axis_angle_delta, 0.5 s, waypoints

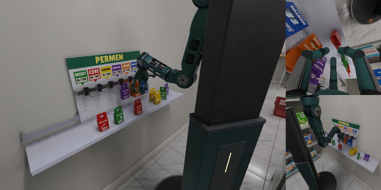R 389 231 169, 7 20 -98, -93 37 1, 26, tips 0 -21 152, 19 11 152, -18 11 152. Base. Camera -480 385 508, 90 -19 -38, -22 -98 -3

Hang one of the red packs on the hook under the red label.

position: 0.3 0.9 -2.7; rotation: 0.48 0.53 0.70 1.9; thumb: 0.0 0.0 0.0; index: 0.0 0.0 0.0; middle: 0.0 0.0 0.0
base: 0.0 0.0 0.0
